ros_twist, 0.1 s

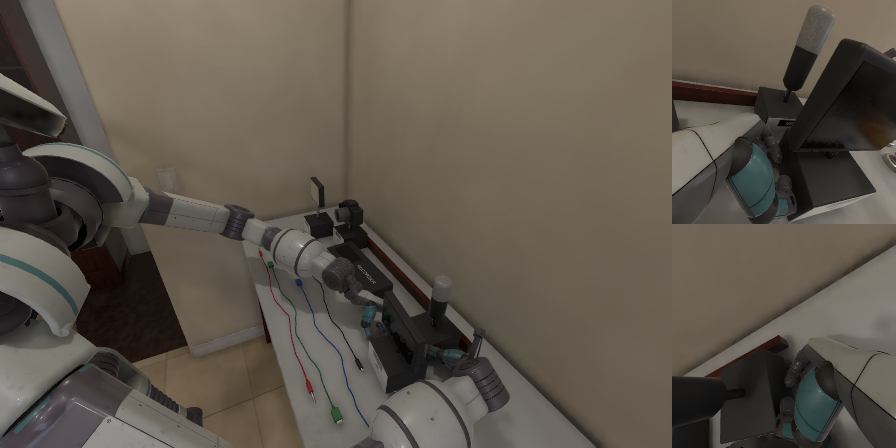R 829 -186 41, -18 87 -46, 76 -17 -63, 8, tips 22 39 130, 26 81 135, 8 54 93. L 707 -100 32, -16 -75 -65, -98 6 17, 12, tips 25 -35 134, 26 -81 135, 8 -54 93. Base. Camera 363 -608 805, 30 81 -51, 94 -35 -1

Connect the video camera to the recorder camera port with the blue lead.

right_twist: {linear: {x: -0.024, y: 0.049, z: -0.002}, angular: {x: 0.00, y: 0.00, z: 0.00}}
right_gripper: {position: 0.015}
right_thumb: {thumb_x: 0.000, thumb_y: 0.000, thumb_z: 0.000}
right_index: {index_x: 0.000, index_y: 0.000, index_z: 0.000}
right_middle: {middle_x: 0.000, middle_y: 0.000, middle_z: 0.000}
left_twist: {linear: {x: -0.001, y: -0.045, z: -0.001}, angular: {x: 0.00, y: 0.00, z: 0.00}}
left_gripper: {position: 0.012}
left_thumb: {thumb_x: 0.000, thumb_y: 0.000, thumb_z: 0.000}
left_index: {index_x: 0.000, index_y: 0.000, index_z: 0.000}
left_middle: {middle_x: 0.000, middle_y: 0.000, middle_z: 0.000}
cmd_vel: {linear: {x: 0.000, y: 0.000}, angular: {z: 0.00}}
